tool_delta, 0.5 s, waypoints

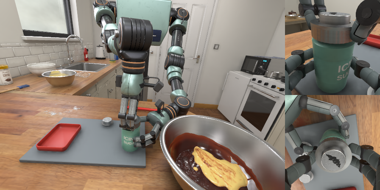R -20 221 336, 0 100 0, -17 0 -98, 49, tips 0 -33 145, 12 33 146, -12 33 146. L -17 282 339, -81 17 -57, -58 0 82, 51, tips 0 34 145, 12 -34 146, -12 -34 146. Base. Camera 1249, 2 38 92, 100 -6 0

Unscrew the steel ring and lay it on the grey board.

R499501499500500369485t500533488i500472492m500472492 L500501500500500500485t500466487i500528492m500528492 B500500500
